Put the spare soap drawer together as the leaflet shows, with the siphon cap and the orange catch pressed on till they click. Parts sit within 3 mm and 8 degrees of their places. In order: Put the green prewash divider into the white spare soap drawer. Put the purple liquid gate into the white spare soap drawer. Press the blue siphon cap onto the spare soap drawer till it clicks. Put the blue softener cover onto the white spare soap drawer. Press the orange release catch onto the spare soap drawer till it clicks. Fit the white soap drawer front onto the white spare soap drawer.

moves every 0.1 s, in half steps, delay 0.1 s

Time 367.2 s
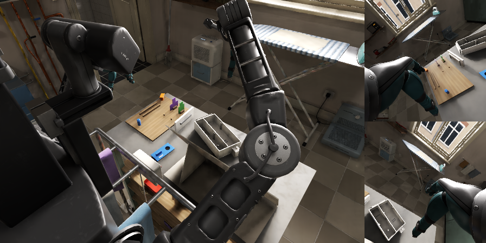C542 R545592422499600500567500575096t515488623i521606624m504606625r487607622e538583321 L427632457501600500434501425096t515512623i521394624m504394625r487393622e360656418

hold
R500498500 L500498500
R500490500e500490500 L500490500e500490500
R500480500e500478500 L500480500e500480500
R500468500e500468500 L500470500e500468498
R500462500e500462500 L500462500e500462500
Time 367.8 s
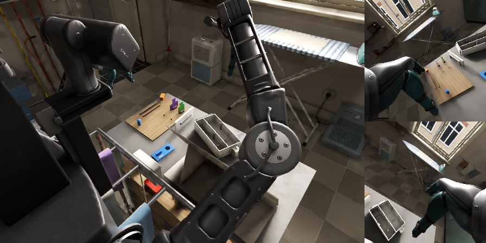C542 R545589421499600500567500575096t515488623i521606624m504606625r487607622e538579321 L427629457501600500434501425096t515512623i521394624m504394625r487393622e360652418

R500452500e498456502 L500452500e502454502
R500446500e494450503 L500444500e503448506
R500450500e496452501 L500448500e501452504
R500456500e500458500 L500456500e500456500
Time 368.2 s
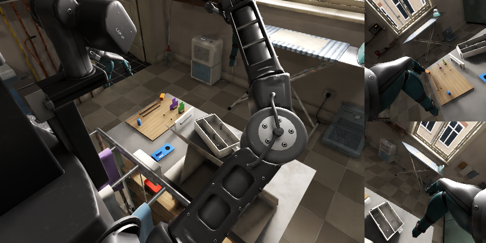C542 R545579421499600500567500575096t515488623i521606624m504606625r487607622e537569321 L427618457501600501434501425096t515512623i521394624m504394625r487393622e361642419

R500460500e502458500 L500460500e498458498
R500458500e500456500 L500458500e498456498
R500456500e500456500 L500456502e500456500
R500454500e500456500 L500454500e502456500
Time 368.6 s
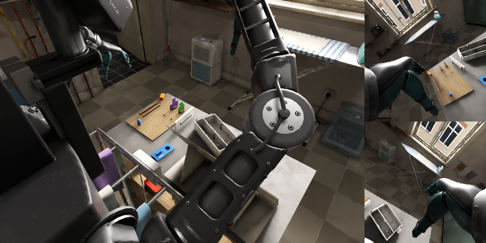C542 R545570422499600500567500575096t515488623i521606624m504606625r487607622e537560321 L427610457501600500434501425096t515512623i521394624m504394625r487393622e360633419

R500454500e500454500 L500454500e500454500
R500458500e500456500 L500458500e498456498
R500458500e500456500 L500458500e500456500
R500458500e500458500 L500458500e500458500
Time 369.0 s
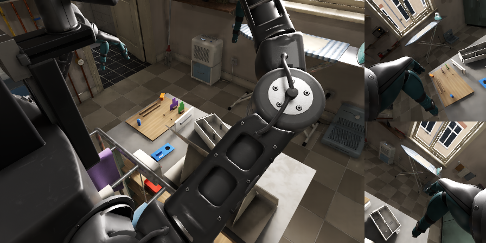C542 R545561421499600500567500575096t515488623i521606624m504606625r487607622e537551321 L427600457501600500434501425096t515512623i521394624m504394625r487393622e360624419

R500456500e500458500 L500456500e500458500
R500456500e500458500 L500456500e500458500
R500456500e500456500 L500456500e500456500
R500458500e500456500 L500458500e500458500
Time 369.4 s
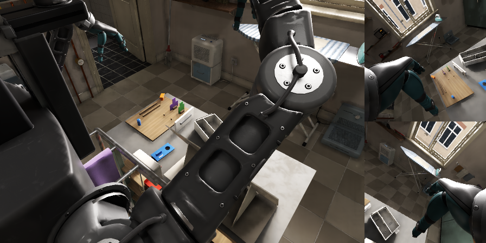C542 R545551421499600500567500575096t515488623i521606624m504606625r487607622e537542322 L427591457501600501434501425096t515512623i521394624m504394625r487393622e361614419

R500460500e500458500 L500460500e500460500
R500462500e500460500 L500462500e500462498
R500458500e500458500 L500458500e500458500
R500458500e500458500 L500458500e500458500
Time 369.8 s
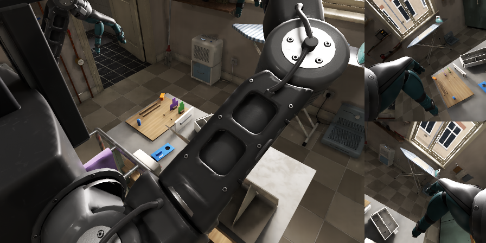C542 R545543422499600500567500575096t515488623i521606624m504606625r487607622e537533321 L427583457501600500434501425096t515512623i521394624m504394625r487393622e361606419

R500458500e500460500 L500460500e500458500
R500462500e502462500 L500464500e498462498
R500470500e504464499 L500468500e497464494
R500478500e506472497 L500476500e497474494
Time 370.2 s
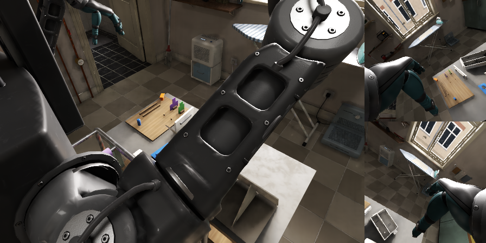C542 R545535422499600500567500575096t515488623i521606624m504606625r487607622e537525321 L427574457501600500434501425096t515512623i521394624m504394625r487393622e360598419

R500488500 L500488500
hold
hold
hold
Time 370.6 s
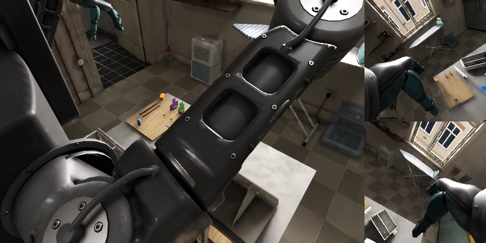C542 R545533422499600500567500575096t515488623i521606624m504606625r487607622e538524321 L427572457501600500434501425096t515512623i521394624m504394625r487393622e360596418

hold
hold
B500501498
B500504492
B500508483
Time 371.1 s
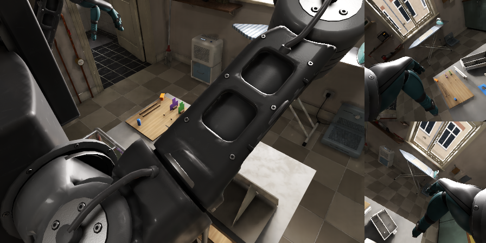C542 R545533421499600500567500574096t515488623i521606624m504606625r487607622e537523321 L427572457501600500433501426096t515512623i521394624m504394625r487393622e361596419

B500512474
B499517465
B499521457
B498525450
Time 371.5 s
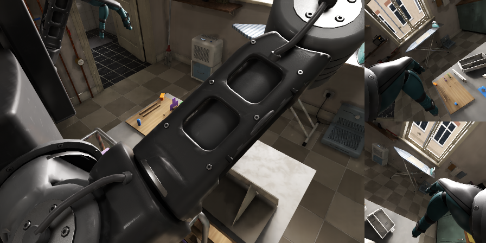C542 R551533413499600500574500567096t515488623i521606624m504606625r487607622e533523314 L437572460501600500426501432096t515512623i521394624m504394625r487393622e367596429

B497529443
B495533437
B493536431
B491539426
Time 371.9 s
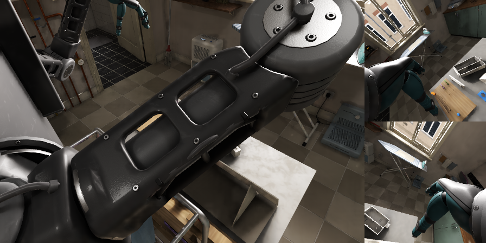C542 R557532398500600500585500553096t515488623i521606624m504606625r487607622e522523303 L453572464501600500416501446096t515512623i521394624m504394625r487393622e379596446

B488542422
B484543418
B481543416
B479543414
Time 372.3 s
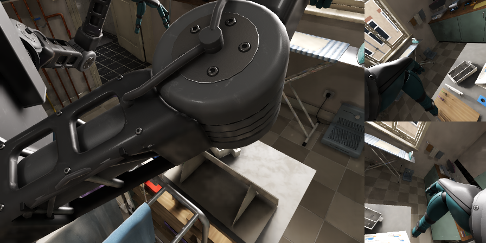C542 R557533370500600501596500529096t515488623i521606624m504606625r487607622e501523290 L474572462501600500404501471096t515512623i521394624m504394625r487393622e395596462

B476543414
B473541414
B471538415
B470535417
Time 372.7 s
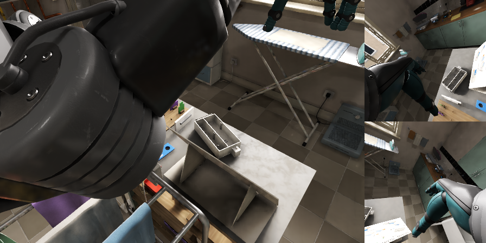C542 R547533346500600501600500507096t515488623i521606624m504606625r487607622e473523279 L487572454501600500400501492096t515512623i521394624m504394625r487393622e413596472

B469531420
B470528424
B471524429
B472520435
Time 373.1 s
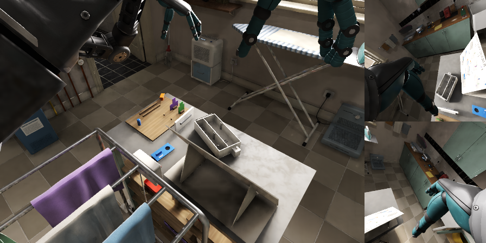C542 R531532321500600501599500485096t515488623i521606624m504606625r487607622e443523272 L496572440501600500401501514096t515512623i521394624m504394625r487393622e427596474

B474516441
B477514447
B480511454
B484508462
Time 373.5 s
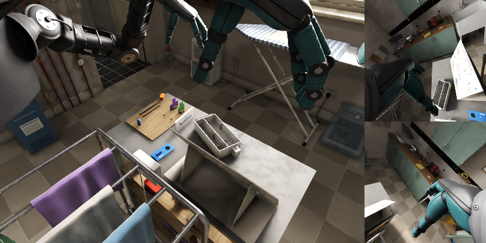C542 R515532304500600501595500470096t515488623i521606624m504606625r487607622e420523269 L498572426501600500405501530096t515512623i521394624m504394625r487393622e436596471

B487505471
B491503479
B495502488
hold
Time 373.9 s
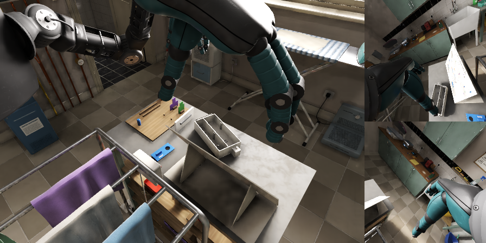C542 R507533297500600501593500464096t515488623i521606624m504606625r487607622e410523268 L498572420501600500407501536096t515512623i521394624m504394625r487393622e440596469

hold
hold
hold
hold
Li499500500m500504500
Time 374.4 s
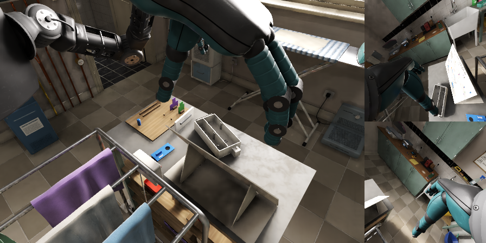C542 R507532297500600501593500464096t515488623i521606624m504606625r487607622e410523268 L499572420501600499407501536096t515512623i521394624m504394625r487393622e440596469

Li498500500m500524497r500516501
Li496500500m501550480r500543492
Li495500500m502554456r502562465
Lm502533457r503547448
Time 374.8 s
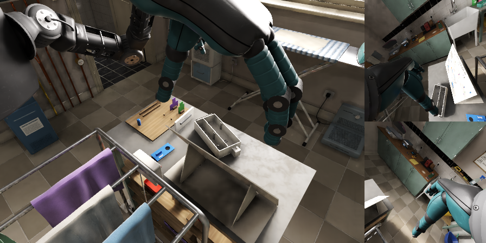C542 R507532297500600501593500464096t515488623i521606624m504606625r487607622e410523269 L499572420501600499407501536078t515512623i517394624m505445604r488439611e440596469

Lm501512474
hold
Lm500501495r500501493
Lt500497501i500503501r500499496
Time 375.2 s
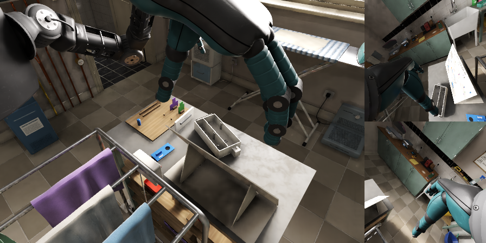C542 R507532297500600501593500464096t515488623i521606624m504606625r487607622e410523269 L499572420501600499407501536071t515512623i515396624m506456577r490461569e440596469

L499506504t500488501i500512501m500500497r500499497
L499514510t500489501i500512501e481502518
L497532522500502500500t500488500i500511499e459504537
L495546534498504498500t500489500i500510500e437508550
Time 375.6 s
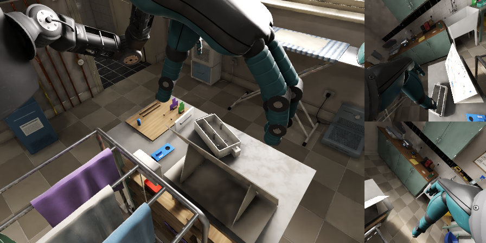C542 R507532297500600501593500463096t515488623i521606624m504606625r487607622e410523268 L498575422501600499407501536052t515500624i515410626m506456574r490460566e436597472

L494564544498504498500t500487500i500511500e416516551
L493576552498504498500t500487500i500512500e411534532
L492584557498506498500t500489500i500511500
L492588559499506496500t500490500i500512500
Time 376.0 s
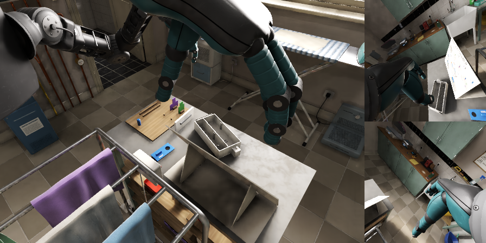C542 R507532297500600501593500464096t515488623i521606624m504606625r487607622e410523268 L497591432502600498408503540029t515485624i515424626m506456574r490460566e418604478

L494586560499506496500t500491500i500512500
L494586562t500491500i500506500
L494586562500504498500i500503500
L492586559498506498500t500492498i501511497m500500499r500500499
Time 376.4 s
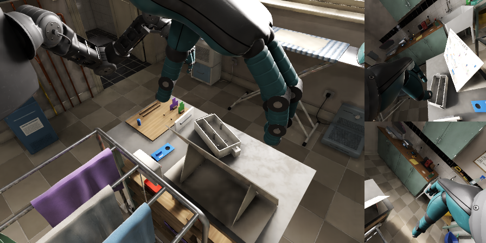C542 R507532297500600501593500464096t515488623i521606624m504606625r487607622e410523268 L496609445505600497410505543014t515474625i516434626m506456574r490460566e402614474

L492586559498506498500t500499500i500503500m500500501
L494586560498504498500t501492498i501508498m500500499
L494586560499504496500t502478493i503519492m500500497r500500497
L492586559499506496500t499500500i499500500m500500501r500500501
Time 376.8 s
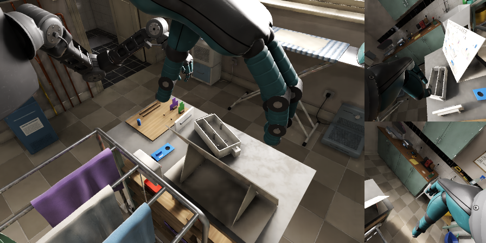C542 R507532297500600501593500464096t515488623i521606624m504606625r487607622e410523268 L494627457506600495412508546000t516463622i517447622m506456573r490460565e391619471

L492586561t499506502i498490503m500500502r500500501
L494586562500504498500t499509503m500500502
L494584560499506496500
L494586560499506496500
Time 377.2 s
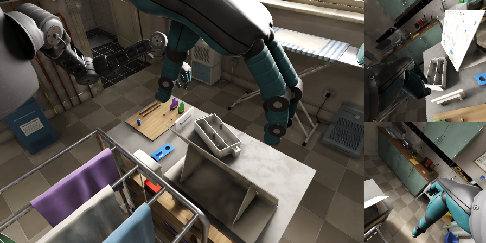C542 R507532297500600501593500464096t515488623i521606624m504606625r487607622e410523268 L493645470508599494414510550007t515469624i515438625m506456575r490460566e385620468

L492586559498504498500
L494584558500504498500
L493576550500504498500
L495566540500504498500
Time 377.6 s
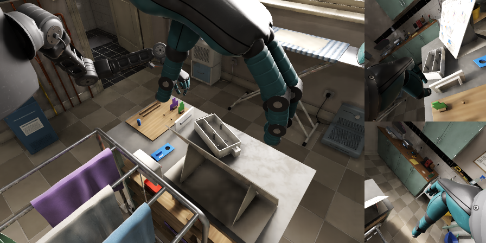C542 R507532297500600501593500464096t515488623i521606624m504606625r487607622e410523268 L491662482510599493416512552008t515470624i515437625m506456575r490460566e386621468

L496548528
L500530516
L501514506500500500500
L500506502
